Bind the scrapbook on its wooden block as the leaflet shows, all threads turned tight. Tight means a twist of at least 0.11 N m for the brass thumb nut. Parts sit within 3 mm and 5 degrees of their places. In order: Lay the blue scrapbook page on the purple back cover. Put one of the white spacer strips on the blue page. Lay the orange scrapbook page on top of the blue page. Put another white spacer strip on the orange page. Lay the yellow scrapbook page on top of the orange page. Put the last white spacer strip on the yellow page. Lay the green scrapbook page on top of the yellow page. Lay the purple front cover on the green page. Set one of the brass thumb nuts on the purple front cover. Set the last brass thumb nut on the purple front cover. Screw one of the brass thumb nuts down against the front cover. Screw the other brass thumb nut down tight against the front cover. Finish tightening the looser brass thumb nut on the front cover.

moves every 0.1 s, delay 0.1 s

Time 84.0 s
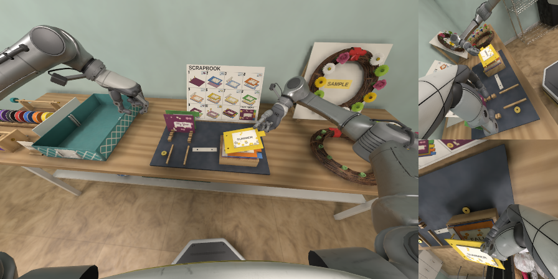C548 R552608365417513445516599499000t518544634i518557635m507548568r489547560e621574311 L434579355500600500400500492015t516471622i517427624m507453580r489456571e359550288 E497548

Rt503521491
Rt503521491
Rt503521491
R500499498500501502500t503521491
R501500498499503505500t503521491
R501506498499504507500t503521491
R502512498499505509500t503521491
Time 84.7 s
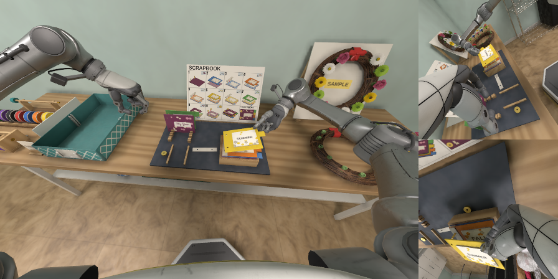C548 R552608365415508448511599498000t518544634i518557635m507548568r489547560e622575309 L434579355500600500400500492015t516471622i517427624m507453580r489456571e359550288 E497548

R501513497500505509500t503521491
R501511497500505507500t503521491
R501506498500503504500t502521491i503482492
Rt502521491
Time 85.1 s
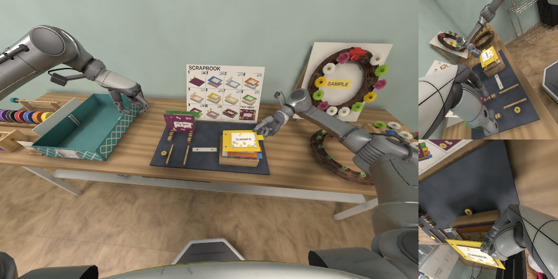C548 R553613365411499454500600497000t518544634i518557635m507548568r489547560e623582305 L434579355500600500400500492015t516471622i517427624m507453580r489456571e358550288 E497548

R499499499t502520491i501481491
Rt503519492i496481491
hold
hold
